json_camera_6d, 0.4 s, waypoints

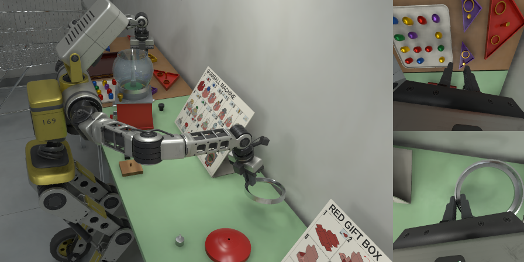R 183 169 1436, 24 72 65, 67 35 -65, 11. L -269 -345 2088, -6 84 54, 99 -2 14, 26. Base. Camera 1024, 5 -84 -54
{"right": {"position": [0.183, 0.169, 1.436], "rotation": [0.700, -0.591, 0.400, 0.672, 0.355, -0.651], "gripper": 0.011}, "left": {"position": [-0.269, -0.345, 2.088], "rotation": [-0.126, -0.546, 0.828, 0.990, -0.022, 0.137], "gripper": 0.026}, "base": [0.000, 0.000, 0.000]}

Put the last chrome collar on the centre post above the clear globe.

{"right": {"position": [0.104, 0.045, 1.458], "rotation": [0.387, -0.626, 0.677, 0.916, 0.180, -0.358], "gripper": 0.000}, "left": {"position": [-0.269, -0.345, 2.088], "rotation": [-0.126, -0.547, 0.828, 0.990, -0.023, 0.136], "gripper": 0.026}, "base": [0.000, 0.000, 0.000]}
